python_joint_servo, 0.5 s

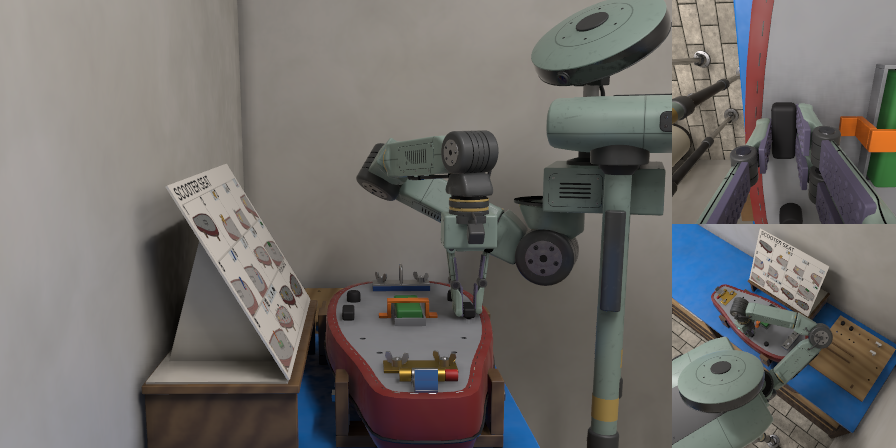R joints 1 113 -61 129 -54 96 25, 317 295 144, 0 0 -100, 93 36 0, 19. Torso joints 558. Base. Camera 68 1431 451, 39 -91 -15, -92 -39 -2
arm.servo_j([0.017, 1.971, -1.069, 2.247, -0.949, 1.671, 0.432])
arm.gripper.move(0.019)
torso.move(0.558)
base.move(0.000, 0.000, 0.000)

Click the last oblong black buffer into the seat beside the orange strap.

arm.servo_j([0.016, 1.956, -1.107, 2.274, -0.982, 1.643, 0.438])
arm.gripper.move(0.008)
